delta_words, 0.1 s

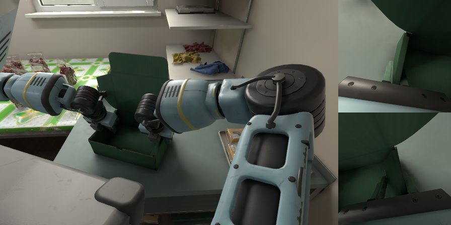R -29 471 450, 12 92 36, 95 -1 -31, 42. L -243 482 515, 10 94 34, 95 1 -30, 9. Base. Camera 503, 0 61 80, 100 1 0

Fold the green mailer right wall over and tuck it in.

R right 10 down 2 near 4 tipright 1 close 34 L down 2 away 1 tipaway 2 close 9 B500500500
